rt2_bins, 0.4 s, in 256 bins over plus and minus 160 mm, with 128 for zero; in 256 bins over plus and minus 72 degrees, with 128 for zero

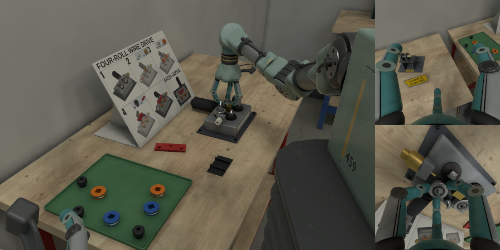R 228 -757 69, 2 1 -100, 28 96 1, 34, tips 0 -25 145, 27 12 145, -19 8 145. L 503 145 304, 69 -54 -47, -42 -84 35, 142, tips 0 82 147, 71 -41 147, -71 -41 147. Base. Camera 319 345 624, 4 -86 -51, -100 -5 0

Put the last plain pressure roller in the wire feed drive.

0 125 129 130 128 128 128 185 128 123 130 134 132 130 125 130 129 128 128 128 128 128 128 0 128 128 128 128 128 128 128 128 128 128 128 128
